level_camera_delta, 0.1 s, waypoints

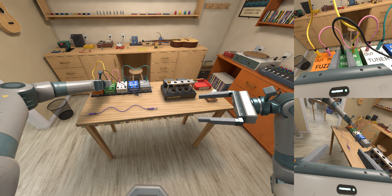R 256 339 316, -83 42 36, 34 -13 93, 128. L -365 495 775, -12 46 88, 99 0 13, 24. Camera 579, 0 67 75, 100 0 0

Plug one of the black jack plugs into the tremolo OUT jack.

R500500501 L501494485500500499504
